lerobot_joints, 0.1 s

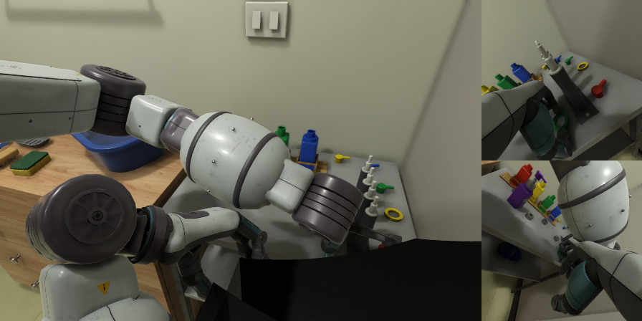R joints 16 -5 -52 138 -68 -115 19, 377 -19 911, 0 -39 -92, 95 -29 12, 50, tips 22 23 154, 30 93 155, 6 93 154. L joints 93 16 -102 108 28 -89 106, 605 -140 798, 3 -1 -100, -100 -9 -3, 20, tips 24 -29 133, 25 -86 135, 8 -53 89. Torso joints 477. Base. Camera 163 -145 1306, 74 37 -57, 44 -90 -2
{"right_j1.pos": 16.4, "right_j2.pos": -4.7, "right_j3.pos": -52.1, "right_j4.pos": 138.4, "right_j5.pos": -67.5, "right_j6.pos": -115.1, "right_j7.pos": 18.8, "right_grip.pos": 42, "right_thumb_x.pos": 21.5, "right_thumb_y.pos": 23.1, "right_thumb_z.pos": 153.6, "right_index_x.pos": 29.7, "right_index_y.pos": 93.0, "right_index_z.pos": 154.6, "right_middle_x.pos": 5.9, "right_middle_y.pos": 93.3, "right_middle_z.pos": 154.2, "left_j1.pos": 92.6, "left_j2.pos": 15.6, "left_j3.pos": -102.3, "left_j4.pos": 107.6, "left_j5.pos": 27.5, "left_j6.pos": -88.6, "left_j7.pos": 105.6, "left_grip.pos": 17, "left_thumb_x.pos": 24.2, "left_thumb_y.pos": -29.4, "left_thumb_z.pos": 132.6, "left_index_x.pos": 25.3, "left_index_y.pos": -85.6, "left_index_z.pos": 134.5, "left_middle_x.pos": 8.4, "left_middle_y.pos": -53.4, "left_middle_z.pos": 89.1, "t1.pos": 477.3, "forward.pos": 0.0, "left.pos": 0.0, "turn_left.pos": 0.0}

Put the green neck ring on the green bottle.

{"right_j1.pos": 16.5, "right_j2.pos": -4.7, "right_j3.pos": -52.1, "right_j4.pos": 138.4, "right_j5.pos": -67.5, "right_j6.pos": -115.1, "right_j7.pos": 18.7, "right_grip.pos": 42, "right_thumb_x.pos": 21.6, "right_thumb_y.pos": 23.1, "right_thumb_z.pos": 153.7, "right_index_x.pos": 29.7, "right_index_y.pos": 92.5, "right_index_z.pos": 154.7, "right_middle_x.pos": 5.9, "right_middle_y.pos": 93.5, "right_middle_z.pos": 154.3, "left_j1.pos": 92.6, "left_j2.pos": 15.5, "left_j3.pos": -102.4, "left_j4.pos": 107.6, "left_j5.pos": 27.5, "left_j6.pos": -88.6, "left_j7.pos": 105.6, "left_grip.pos": 14, "left_thumb_x.pos": 24.2, "left_thumb_y.pos": -31.9, "left_thumb_z.pos": 132.7, "left_index_x.pos": 25.3, "left_index_y.pos": -82.2, "left_index_z.pos": 134.5, "left_middle_x.pos": 8.4, "left_middle_y.pos": -53.5, "left_middle_z.pos": 85.0, "t1.pos": 477.2, "forward.pos": 0.0, "left.pos": 0.0, "turn_left.pos": 0.0}
